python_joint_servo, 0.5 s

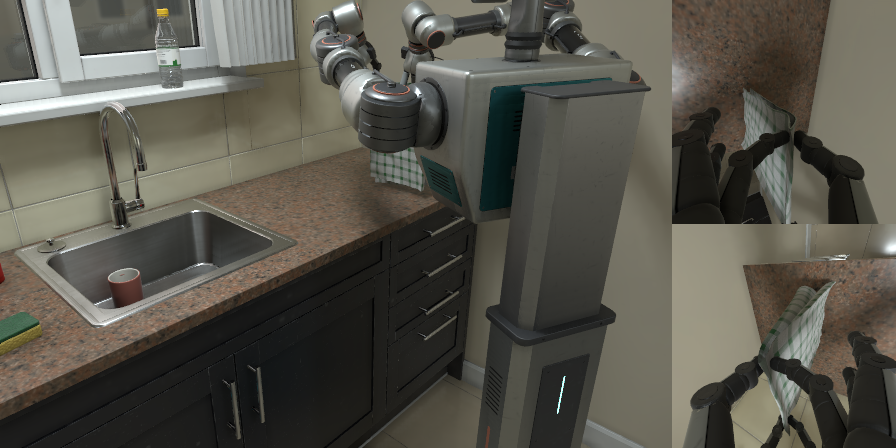R joints 114 20 -98 110 85 -100 -34, 604 -103 503, 43 -30 -85, -38 79 -47, 2, tips 0 -28 144, 23 78 145, 0 -9 142, -23 77 145. L joints 100 -2 -80 18 -77 82 -44, 771 -22 503, 20 -42 -88, 38 -80 47, 1, tips 0 18 145, 23 -77 145, 0 0 146, -23 -77 145. Torso joints 776. Base. Camera -783 679 750, 86 -32 -39, -35 -94 -2
right.servo_j([1.996, 0.354, -1.704, 1.920, 1.486, -1.750, -0.586])
right.gripper.move(0.002)
right.move_thumb(0.000, -0.028, 0.144)
right.move_index(0.023, 0.078, 0.145)
right.move_middle(0.000, -0.009, 0.142)
right.move_ring(-0.023, 0.077, 0.145)
left.servo_j([1.738, -0.038, -1.390, 0.317, -1.349, 1.425, -0.761])
left.gripper.move(0.001)
left.move_thumb(0.000, 0.018, 0.145)
left.move_index(0.023, -0.077, 0.145)
left.move_middle(0.000, 0.000, 0.146)
left.move_ring(-0.023, -0.077, 0.145)
torso.move(0.776)
base.move(0.000, 0.000, 0.000)

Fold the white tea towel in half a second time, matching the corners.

right.servo_j([1.873, 0.226, -1.720, 1.963, 1.434, -1.688, -0.369])
right.gripper.move(0.000)
right.move_thumb(0.000, -0.026, 0.143)
right.move_index(0.023, 0.077, 0.145)
right.move_middle(0.000, -0.011, 0.142)
left.servo_j([1.624, 0.271, -1.432, 0.821, -1.412, 1.374, -0.589])
left.gripper.move(0.000)
left.move_thumb(0.000, 0.002, 0.139)
left.move_index(0.023, -0.078, 0.145)
left.move_middle(0.000, 0.020, 0.134)
left.move_ring(-0.023, -0.078, 0.145)
